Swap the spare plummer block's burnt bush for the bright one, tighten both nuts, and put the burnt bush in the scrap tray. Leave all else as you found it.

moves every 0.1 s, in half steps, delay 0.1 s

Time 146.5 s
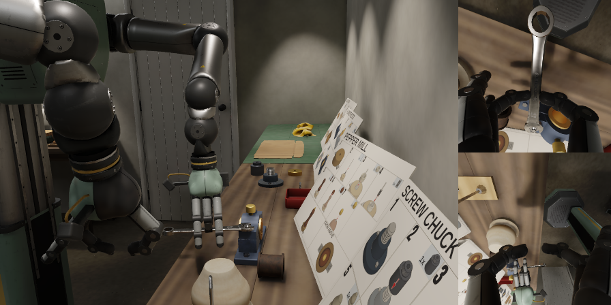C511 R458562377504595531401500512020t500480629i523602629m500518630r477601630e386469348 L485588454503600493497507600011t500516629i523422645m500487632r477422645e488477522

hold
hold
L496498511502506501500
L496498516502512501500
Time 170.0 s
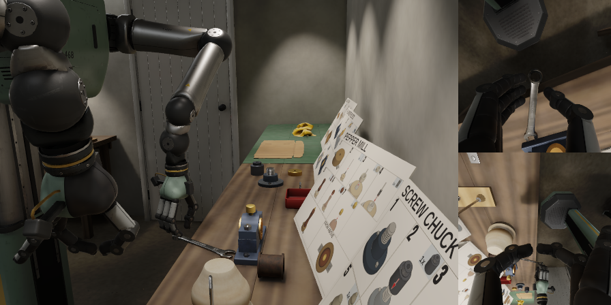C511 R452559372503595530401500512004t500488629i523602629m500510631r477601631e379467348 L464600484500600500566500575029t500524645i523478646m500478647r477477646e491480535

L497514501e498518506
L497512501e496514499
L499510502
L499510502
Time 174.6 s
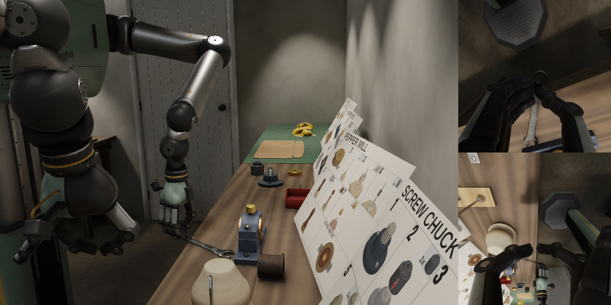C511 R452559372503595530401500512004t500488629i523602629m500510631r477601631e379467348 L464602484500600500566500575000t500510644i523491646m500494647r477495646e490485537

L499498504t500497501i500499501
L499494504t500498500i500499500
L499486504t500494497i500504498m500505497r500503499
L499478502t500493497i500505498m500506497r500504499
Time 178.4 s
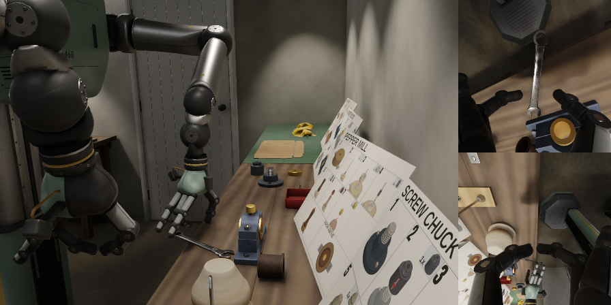C511 R452559372503595530401500512004t500488629i523602629m500510631r477601631e379467348 L477593473496600496569505572045t500538637i523397629m500475631r477398629e491478535

L505510498t500492497
L503510499500502500500t500493499
L500508500t500494500
L497506501t500496500m500502499
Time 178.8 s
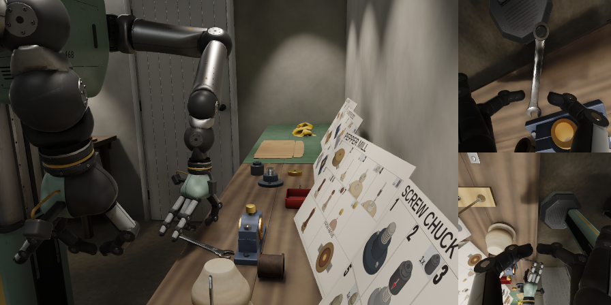C511 R452559372503595530401500512004t500488629i523602629m500510631r477601631e379467348 L478596472495600496569506572032t500528629i523397629m500478631r477398629e491480535

Lt500495499i500504503m500505498r500502502
Lt500499500i500499500m500501500r500500499
Li500499500m500502500
Lm500498501
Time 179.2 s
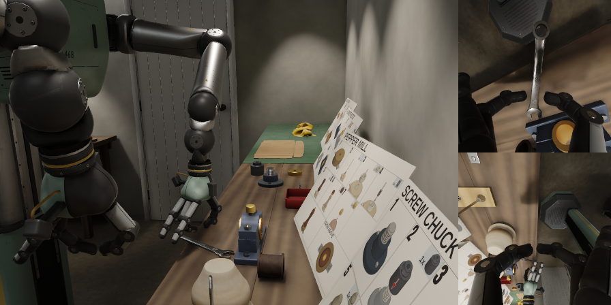C511 R452559372503595530401500512004t500488629i523602629m500510631r477601631e379467348 L478597472495600496569506572025t500523629i523400631m500481630r477398630e491480534

Lr500498498
Lr500498498
Li500499499
L499502502t500499500i500498498m500499500
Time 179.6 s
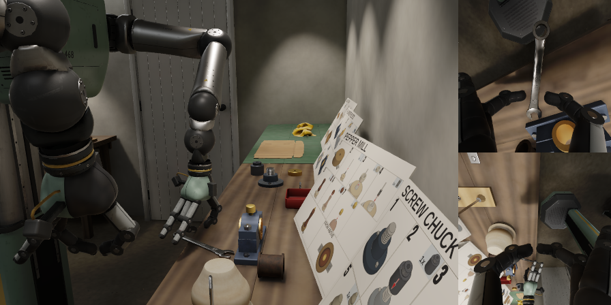C511 R452559372503595530401500512004t500488629i523602629m500510631r477601631e379467348 L478597472495600496569506572027t500524629i523399631m500479630r477402633e491480534

L499518502r500498498
L499534502
L499536502
L499530504
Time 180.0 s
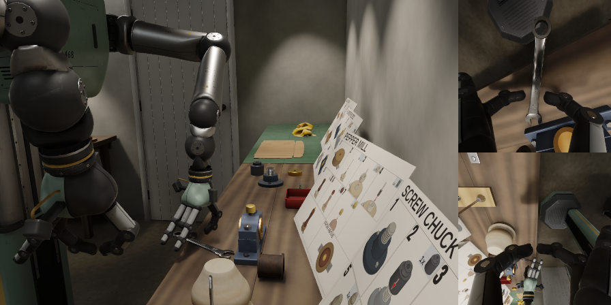C511 R452559372503595530401500512004t500488629i523602629m500510631r477601631e379467348 L478602472495600496569506572027t500523629i523399631m500479630r477404635e490483534

L497522503499500497500e496510490
L497518503e496508490
L497514501e495516496
L499514502e495522502
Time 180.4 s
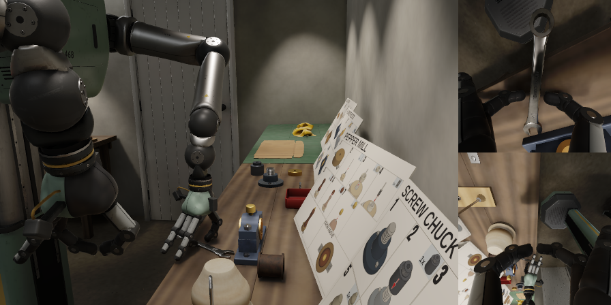C511 R452559372503595530401500512004t500488629i523602629m500510631r477601631e379467348 L478607472496600495569506572027t500523629i523399631m500479630r477404635e489487532

L499508502
Lt500501501
hold
Lt500502502
Lt500500502i500498498m500502500r500493494
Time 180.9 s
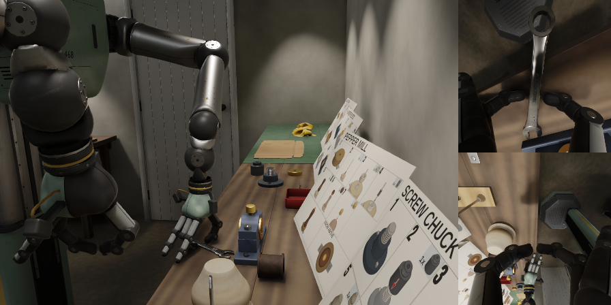C511 R452559372503595530401500512004t500488629i523602629m500510631r477601631e379467348 L478608472497600496569506572026t500522627i523399631m500479630r477404635e488489532

L497502501t500497502m500505500
hold
Lt500497501m500505500
L496502500t500497501m500505500
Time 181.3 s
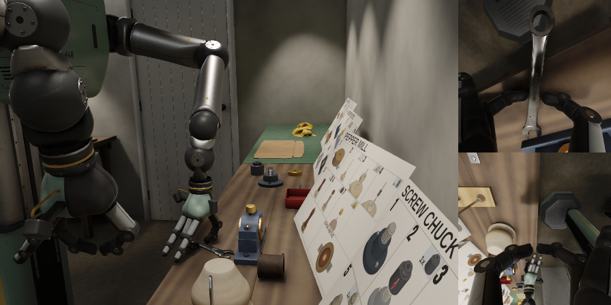C511 R452559372503595530401500512004t500488629i523602629m500510631r477601631e379467348 L479608472497600496569505572020t500520628i523400631m500483630r477399631e488489532

Lm500505500
Lt500497501m500499500
Lt500497501m500498500
Lt500501501m500503499
L496498500t500499499i500500499m500507497r500501500
L496492500i500501501r500502502
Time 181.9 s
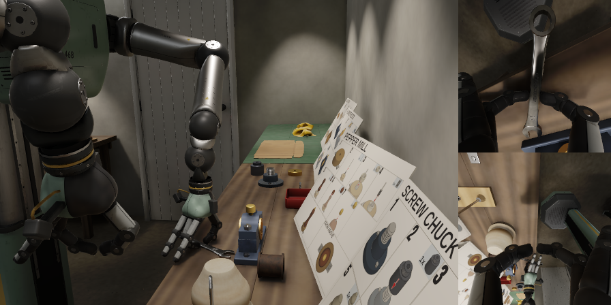C511 R452559372503595530401500512004t500488629i523602629m500510631r477601631e379467348 L478608472497600495569506572014t500517628i523400632m500486630r477399631e488489532

L497486501t500498499i500501501m500505498r500502502
L497480503t500497499i500501500r500501501
L499478504t500496498i500502501m500505498r500502501
L499480502t500495498i500503502m500506498r500503502
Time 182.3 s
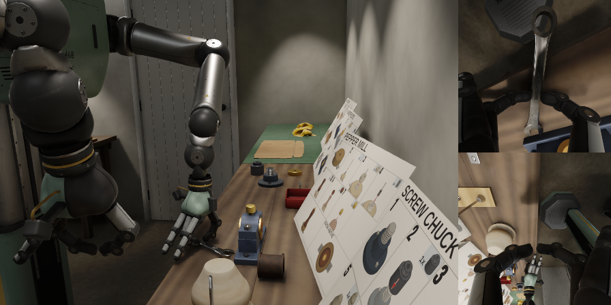C511 R452559371503595530401500512004t500488629i523602629m500510631r477601631e379467348 L478605472496600495569506572012t500518629i523403634m500488630r477402633e489487533

L499486502t500494497i500507505m500507497r500503502
L499492502m500509496r500506504
Lt500493496i500507504m500510495r500507504
Li500506504m500511494r500507504
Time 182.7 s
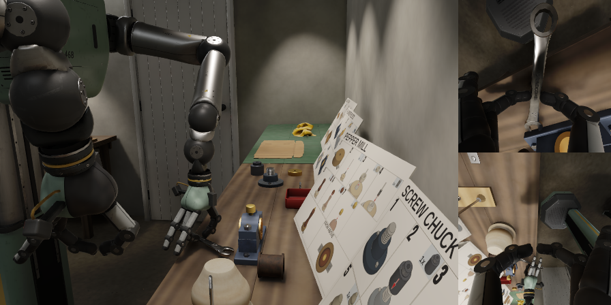C511 R452559372503595530401500512004t500488629i523602629m500510631r477601631e379467348 L478603472496600495569506572012t500517629i523409638m500488631r477406636e490486534

Lt500492496i500506504m500512494r500507504
Lt500491495i500507504m500513493r500506503
L497494503i500504502r500506503
L492474503i500503501r500506503
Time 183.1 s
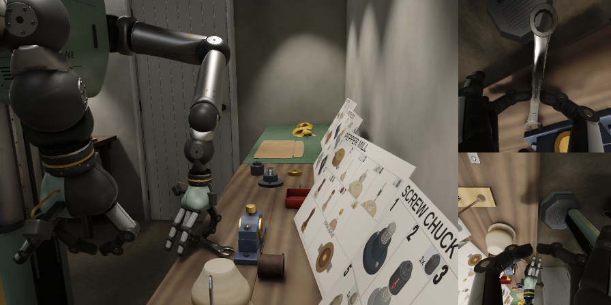C511 R452559372503595530401500512004t500488629i523602629m500510631r477601631e379467348 L478603472496600495569506572012t500517629i523416642m500488632r477415641e490486534

L490452503500496500500i500503501
L490446492500486500500
L488452482499476497500i500503501r500502501
L489464474500468496500
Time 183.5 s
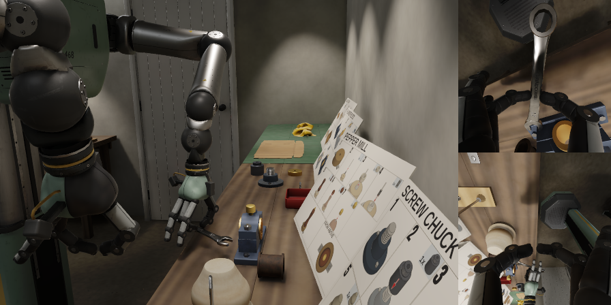C511 R452559372503595530401500512004t500488629i523602629m500510631r477601631e379467348 L476594470497600495564506577012t500517629i523420644m500488632r477421644e491481535

L492478471499466497500e496494477
L495484470499464497500e494498472
R498500506 L496484473500464496500e494506478
R502508522503496497500 L491482473500466496500e493508476
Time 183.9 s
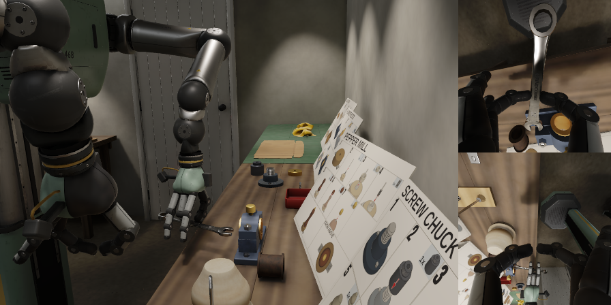C511 R452559371503595530401500512004t500488629i523602629m500510631r477601631e379467348 L475589464500600494545505589012t500517629i523422645m500488632r477421644e490480531

R505518541507492494500 L493482474500466496500e491506473
R507530559509488493500 L497484471499466497500e490506470
R511536571510484491500e530500501 L498490471499466497500e490506470
R513540576513484490500 L504492469499466497500e488508470
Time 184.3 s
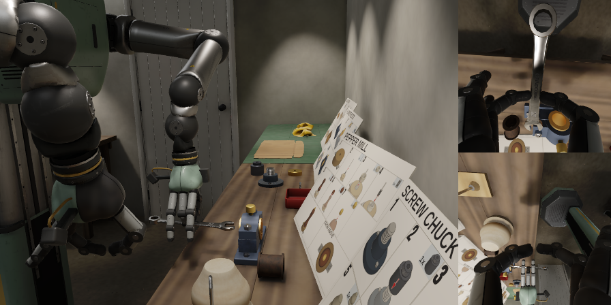C511 R453563379505594535400503506004t500488629i523602629m500510631r477601631e381468348 L475586458504600494520505598012t500517629i523422645m500488632r477421644e488482526

R514540579513484488500 L511494468499464497500e487506467
R509542581513484488500 L513498468499464497500
R511542580514484486500 L513498467500464500500
R511542580514484486500 L515498467500466500500
